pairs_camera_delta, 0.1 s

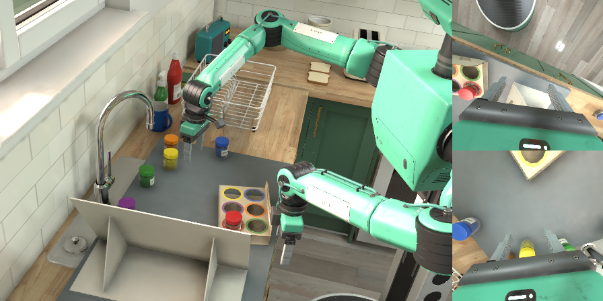R -105 5 1689, -10 84 54, -42 45 -79, 68. L 142 238 1318, -10 83 55, 2 55 -83, 90. Base. Camera 1071, 9 -83 -55

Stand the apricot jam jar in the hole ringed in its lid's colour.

R: position x=-27 y=-32 z=+40 rotation rx=-0.2 ry=+4.2 rz=+2.8 grip=+4 | base forward=+0 left=+0 turn_left=+0.0
